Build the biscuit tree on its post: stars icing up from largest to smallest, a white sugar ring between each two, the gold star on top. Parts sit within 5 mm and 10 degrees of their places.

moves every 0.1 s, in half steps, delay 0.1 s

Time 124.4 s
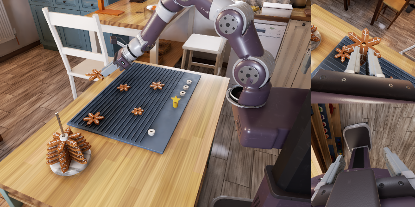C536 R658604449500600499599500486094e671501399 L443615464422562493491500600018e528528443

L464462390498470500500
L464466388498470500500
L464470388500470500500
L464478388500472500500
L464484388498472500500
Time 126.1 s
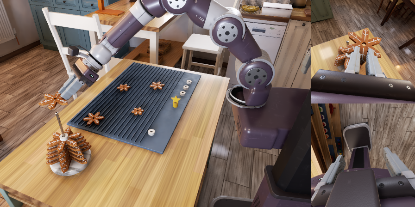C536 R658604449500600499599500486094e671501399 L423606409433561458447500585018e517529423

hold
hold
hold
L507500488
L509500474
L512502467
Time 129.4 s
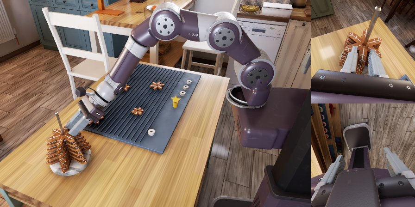C536 R658604449500600499599500486094e671501399 L429633399433562458447500585028e511542420

Re500502500 L581468559500502498500e538444534
L588482571500506496500
L588496577500510494503
L588502579502512494500
L588502581502514494500
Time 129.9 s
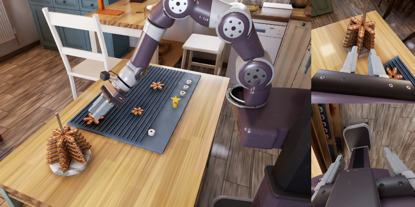C536 R658604449500600499599500486094e671501399 L449628416432563462452501588031e522531429

L590502581502514494500
L590504581500514492500
L588506581502514492500
L588508581502514492503
L588508581502512494500
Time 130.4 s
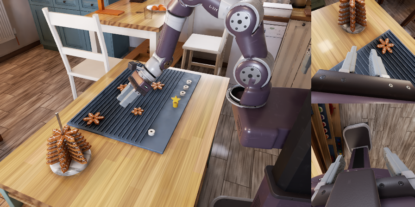C536 R658604449500600499599500486094e671501399 L472629436431567472463501593032e535526441

L588510581502512494500
L590514581502514492500
L590518581502514492500
L588520579502514494500
L588522579502514494500
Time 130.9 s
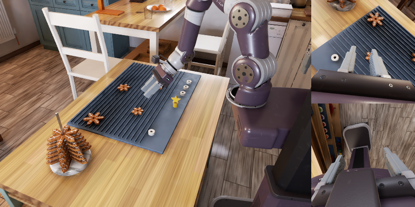C536 R658604449500600499599500486094e671501399 L494633457432571481474502597034e548526454

L588524579502514492500
L588526579502514492503
L588530579502514492500
L586532579502514492500
L586534577502514492500
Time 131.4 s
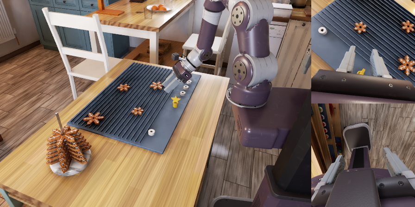C536 R658604449500600499599500486094e671501399 L516640477434574490486501599037e562531466

L586534577502514494500
L586534577502514494500
L584534577502514492500
L566542572502512492500
L541550562502512494500
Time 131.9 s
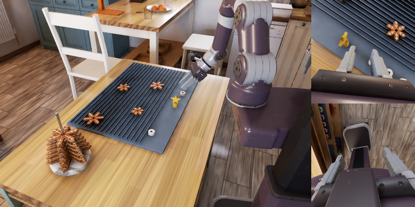C536 R658604449500600499599500486094e671501399 L537649497437577498497501600037e576540476

L502548540
L473538517
L474520503
hold
hold
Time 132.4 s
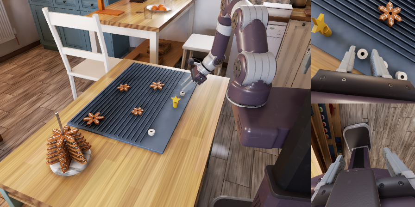C536 R658604449500600499599500486094e671501399 L536658504438579501501500600037e574548480

hold
L492512500
L482524499500498500500
L484528499
L494522500
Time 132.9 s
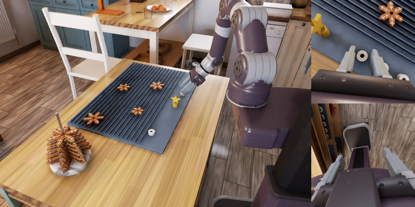C536 R658604449500600499599500486094e671501399 L534662504438579500501500600037e572552481

L500512498
hold
hold
L500498498500500500488
hold
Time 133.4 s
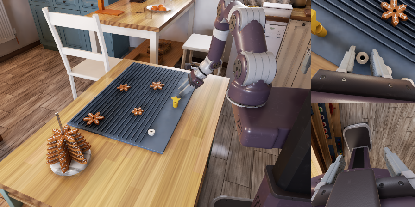C536 R658604449500600499599500486094e671501399 L533664504438579500501500600035e572553482

hold
L500498498500500500497
hold
L500498498500500500496
L500498498500500500509
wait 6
L500498496
hold
hold
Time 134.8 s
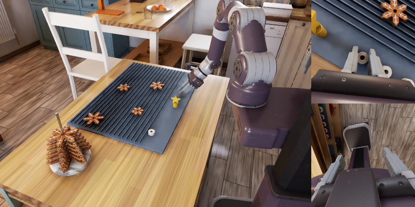C536 R658604449500600499599500486094e671501399 L533664504438579500501501600026e572553482

hold
L498472496502500500506
L493446490
L472434468500496500500
L449438447498490500500
L432446432498488500500
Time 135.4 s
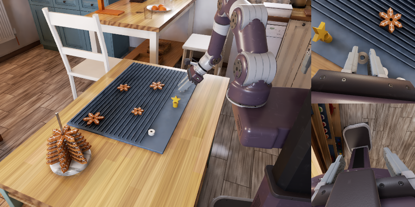C536 R658604449500600499599500486094e671501399 L529654500439579500499500600026e568542476

L426452424500488502500
L424456422500488502500
L424454422500486502500
L424454422498486502500
L422454420498486502500
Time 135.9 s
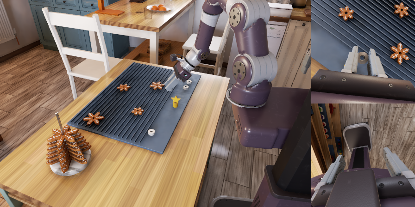C536 R658604449500600499599500486094e671501399 L510642481439579493488499599026e554530462

Re500502500 L422456422498488502500e453462447
L424454422500488502500
L424454422500488500500
L424454422500486502500
L424454422498486502500
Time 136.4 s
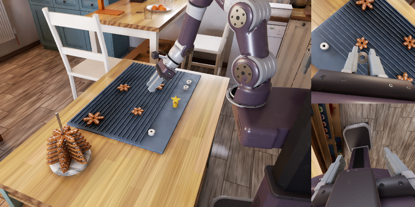C536 R658604449500600499599500486094e671501399 L490631462441579487478500598026e543521447

L424454422498488502500
L424454422498488500500
L424454422500488502500
L426454422500486502500
L426454422498486502500
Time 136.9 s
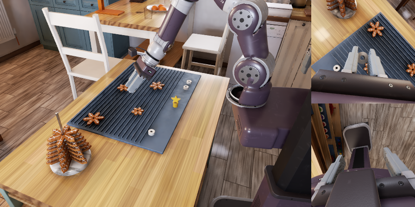C536 R658604449500600499599500486094e671501399 L470620442442579480468500595026e537516433

L424454422498488502500
L424456424500488502500
L424460422500488500500
L422466420500488500500
L420474420500488502500
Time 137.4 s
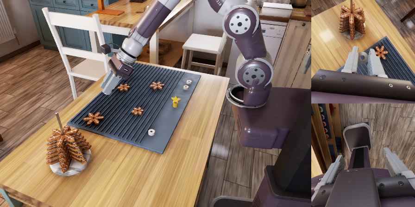C536 R658604449500600499599500486094e671501399 L451610422445579474458500591026e530516423

L420478420498488502500
L420484420498490502500
L422490422500490502500
L434494434500492502500
L453496451500494502500
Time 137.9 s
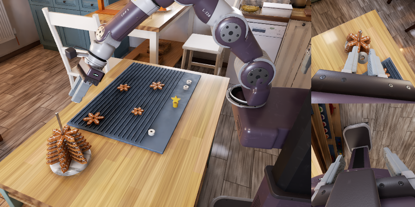C536 R658604449500600499599500486094e671501399 L430606402448579469449500586026e518525415

L475498473
L492498492
hold
hold
hold
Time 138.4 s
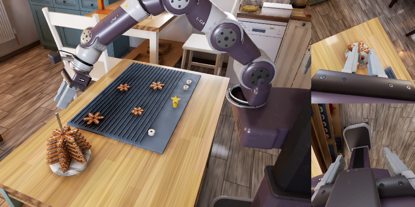C536 R658604449500600499599500486094e671501399 L425606397448579468447500585026e516527414

hold
hold
L502498502
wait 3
L494500496
L487502489
L481506485
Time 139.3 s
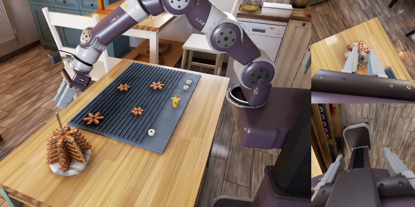C536 R658604449500600499599500486094e671501399 L424606397448579468447500585026e515528413

L479506485
L483508489
L490508491
L496510496
L500516500
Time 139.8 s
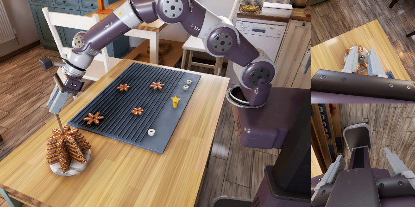C536 R658604449500600499599500486094e671501399 L419609393448579468447500585026e512533412

L502524500
L502534500
L502550500
L502562500
L502568500
